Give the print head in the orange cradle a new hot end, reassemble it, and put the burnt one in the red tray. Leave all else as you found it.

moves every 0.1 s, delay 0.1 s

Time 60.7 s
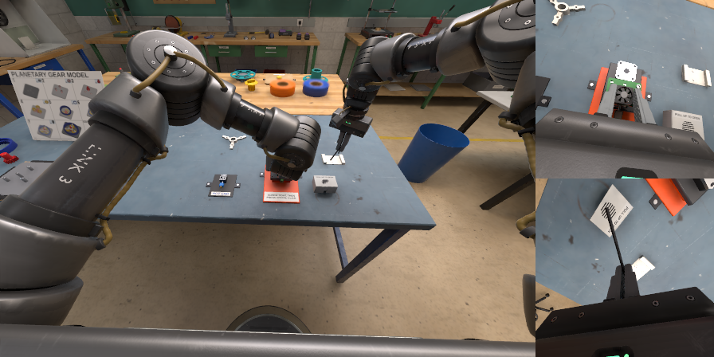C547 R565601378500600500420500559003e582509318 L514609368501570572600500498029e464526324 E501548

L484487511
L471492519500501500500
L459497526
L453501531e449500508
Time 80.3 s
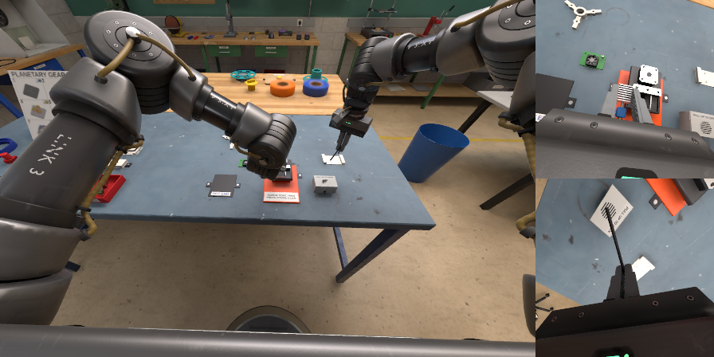C547 R565601378500600500420500559003e582509318 L504609367501570571600500498023e456522325 E501548

L519509500
L507508500
hold
hold
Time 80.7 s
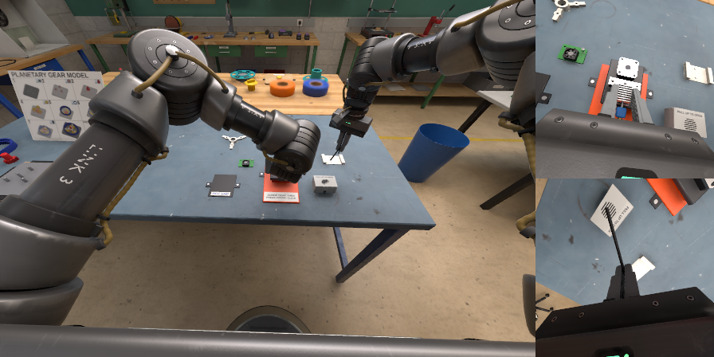C547 R565601378500600500420500559003e582509318 L514612367501570571600500498023e465526324 E501548

hold
hold
L500500500
L500502500
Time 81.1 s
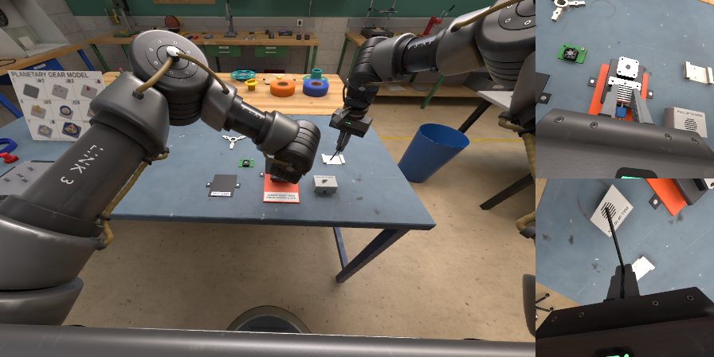C547 R565601378500600500420500559003e582509318 L514612367502570571600500497023e465526324 E501548

L500504500
L500505500
L500505500
L500506500
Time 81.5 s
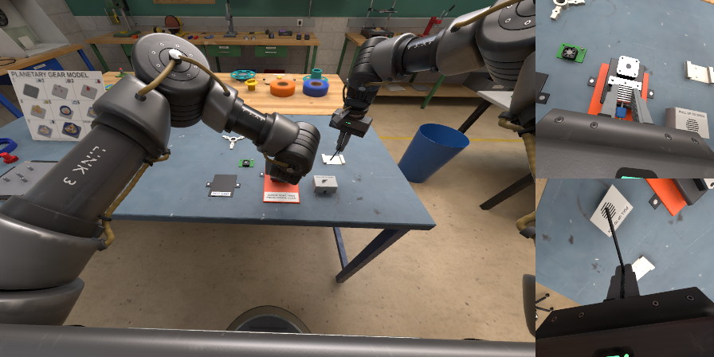C547 R565601378500600500420500559003e582509318 L514613367502570571600500497023e465527324 E501548

L500506500
L500505500
L500504500
L500504500
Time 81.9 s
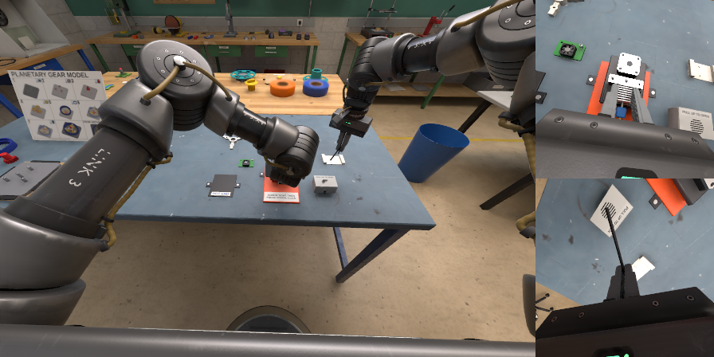C547 R565601378500600500420500559003e582509318 L514615367502570571600500497023e466529324 E501548

L500504500
L500503500
L500503499
hold
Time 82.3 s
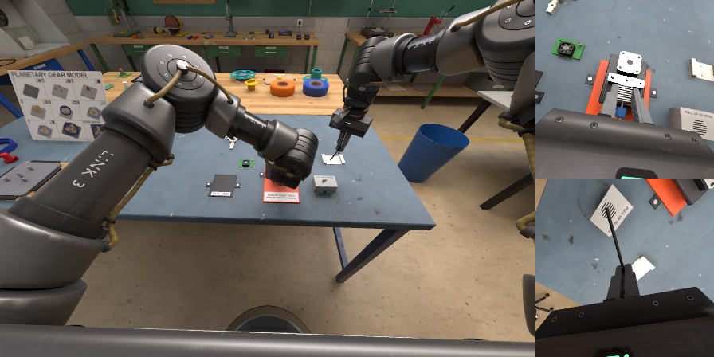C547 R565601378500600500420500559003e582509318 L514617367502570571600500497023e466531325 E501548

hold
hold
L500500499500500500513
hold
hold
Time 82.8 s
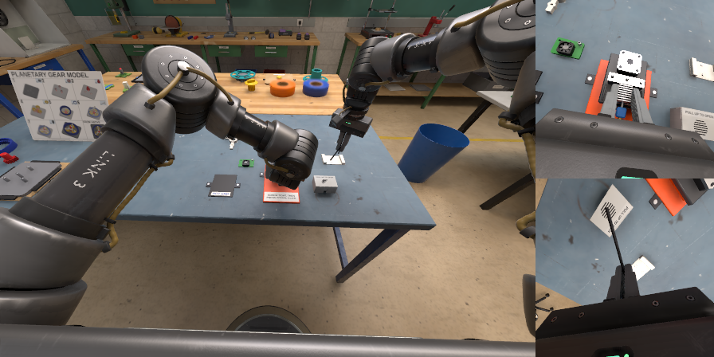C547 R565601378500600500420500559003e582509318 L514617367502570572600500497026e466531325 E501548

hold
hold
hold
L499494498
L499487495
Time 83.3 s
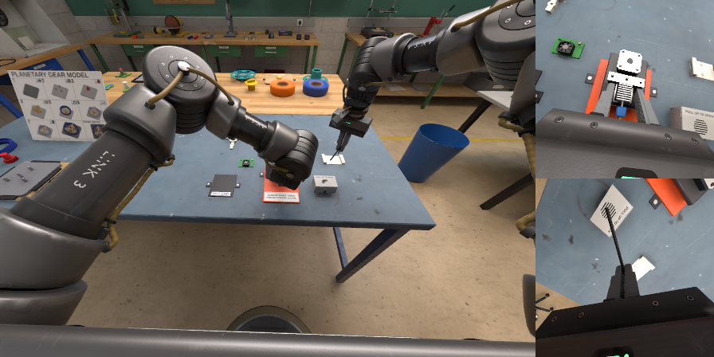C547 R565601378500600500420500559003e582509318 L514617367502570571600500497036e466531325 E501548

L495477493
L489471495e492468492
L475477507e480468495
L464488520500500500505e466480502
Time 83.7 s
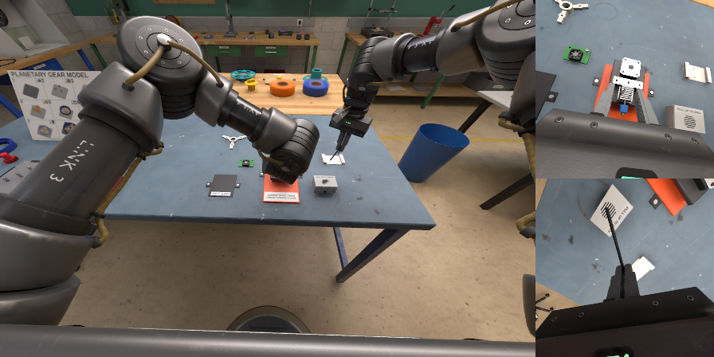C547 R565601378500600500420500559003e582509318 L511608365502570572600500497036e464523323 E501548

L458499528
L457508529499500500514
L458516528
L462521526500500500509
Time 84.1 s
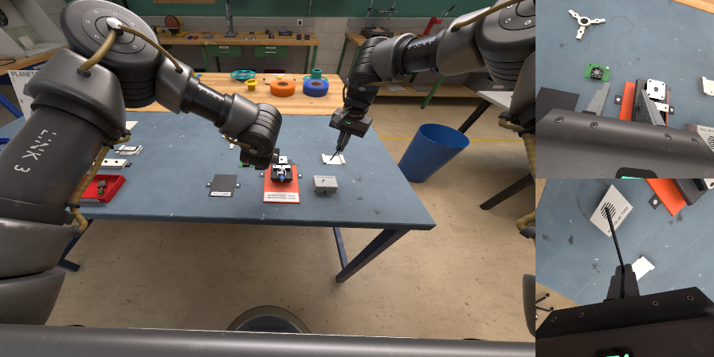C547 R565601378500600500420500559003e582509317 L494608376502570571600500497050e449519325 E501548

L467524522
L471523519501500500503e465526507
L478518514e472523505
L485512510
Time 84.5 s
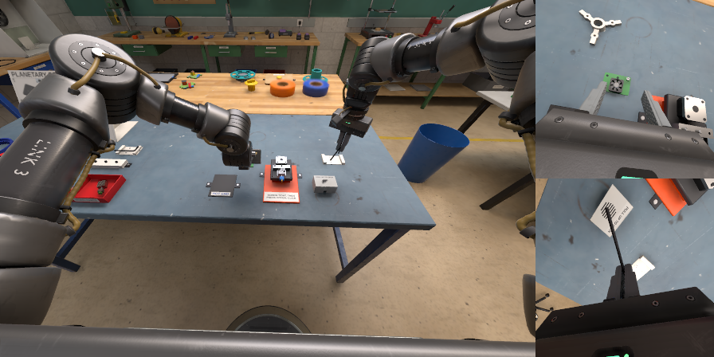C547 R565601378500600500420500559003e582509318 L481618385501570571600501497062e433528329 E501548

L494505504
L499501500
hold
hold
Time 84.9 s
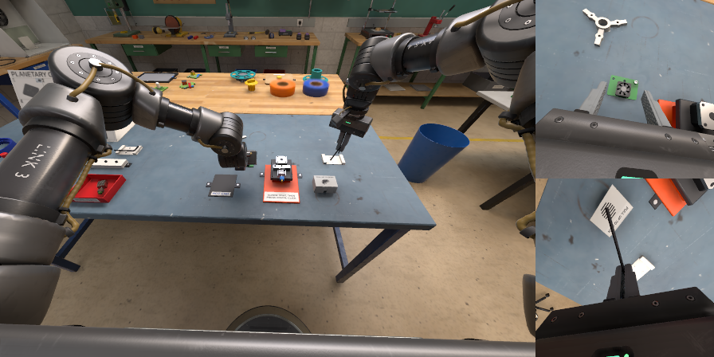C547 R565601378500600500420500559003e582509318 L478620387502570572600500497062e429532329 E501548

hold
L500503503500500499494
L500507505500500499481
L500512508
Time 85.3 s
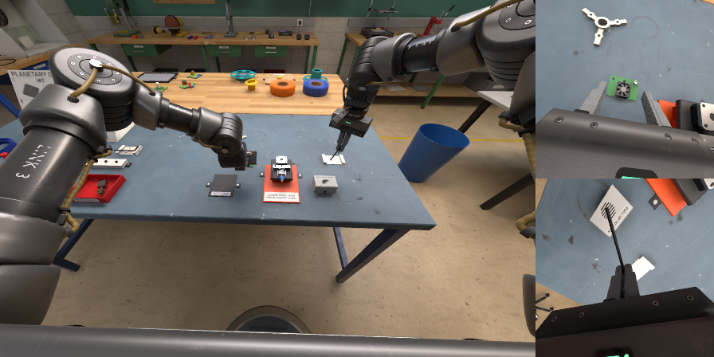C547 R565601378500600500420500559003e582509318 L478621387502570572600500497062e429532329 E501548

L501516510500500500484
L501514509
L500510507500500500495e498513502
L500505504
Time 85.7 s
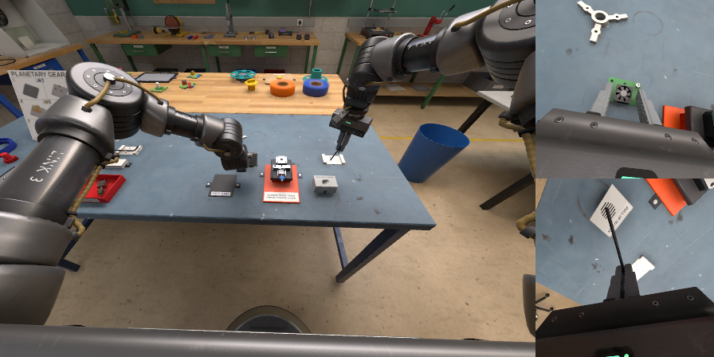C547 R565601378500600500420500559003e582509317 L478626391502570572600500497037e429537330 E501548

L500503501
L500501500
hold
hold
L500499500500500500463
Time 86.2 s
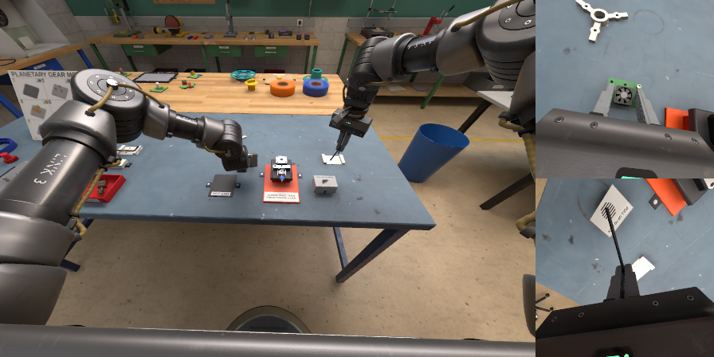C547 R565601378500600500420500559003e582509318 L478628392502570572600500498037e428540331 E501548

hold
hold
hold
hold
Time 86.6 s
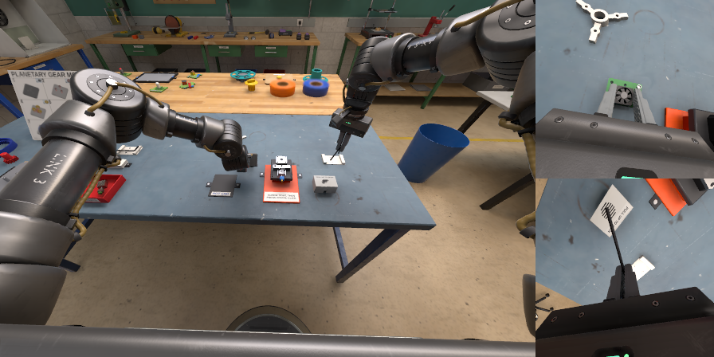C547 R565601378500600500420500559003e582509318 L478627392502570572600500498029e428540331 E501548

hold
L500496499
L500491499
L502484498
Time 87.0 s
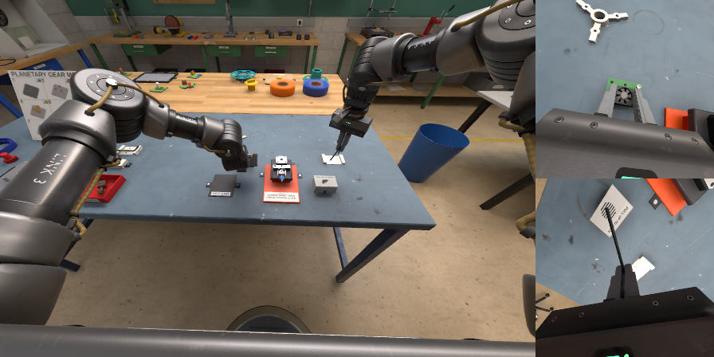C547 R565601378500600500420500559003e582509318 L478627392502570572600500497029e428539331 E501548

L505477497
L511465493
L518457488
L529463481
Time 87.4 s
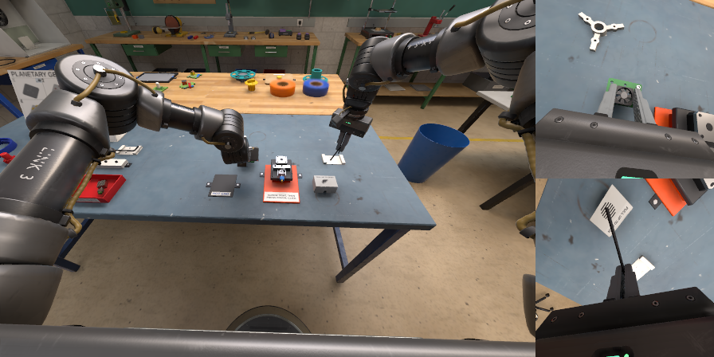C547 R565601378500600500420500559003e582509317 L481618390502570572600499497029e429533329 E501548

L540475474e540480495
L547487470e549485494
L549494468
L547498469
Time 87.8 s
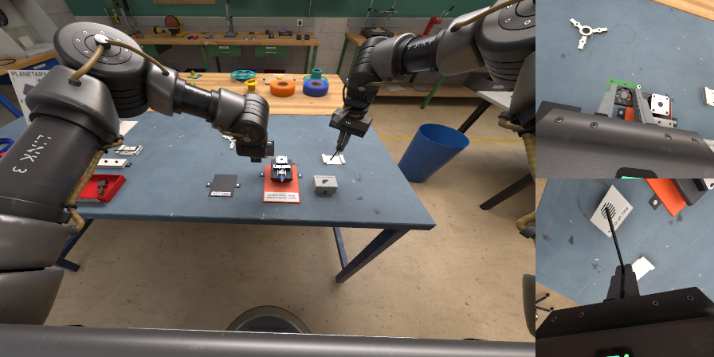C547 R565601378500600500420500559003e582509318 L496606381502570572600499497029e443524327 E501548

L542501472
L529507480
L516511489
L506509496
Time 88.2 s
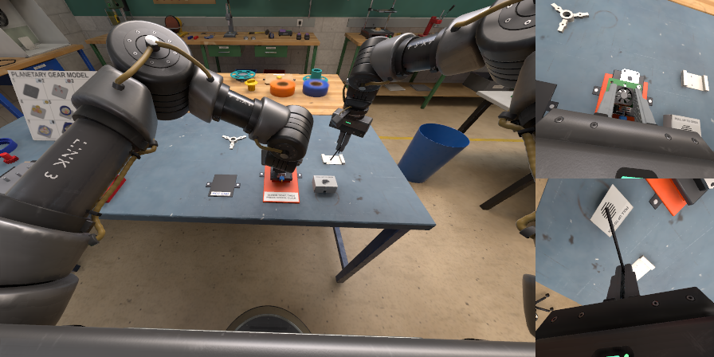C547 R565601379500600500420500559003e582509318 L512607370502570572600500498029e461525325 E501548

hold
hold
hold
hold
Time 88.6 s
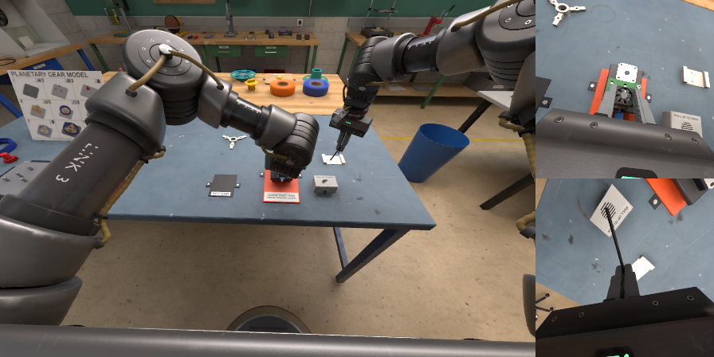C547 R565601378500600500420500559003e582509317 L514609369502570572600500498029e463526324 E501548

hold
L500500500
L500501500
L501502499
L501504499
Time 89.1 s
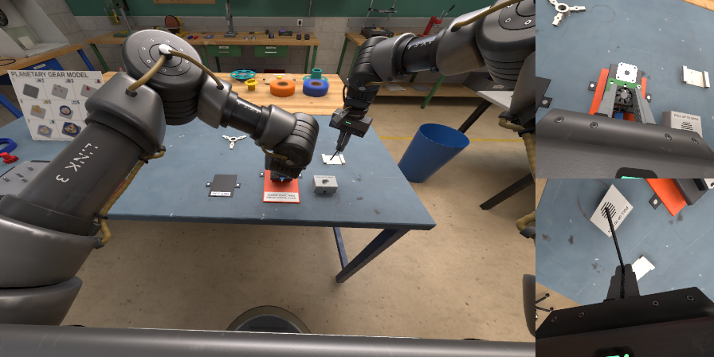C547 R565601378500600500420500559003e582509318 L514609369502570572600500498029e463526325 E501548

L501504499
L500504499
L500504500
L499504500
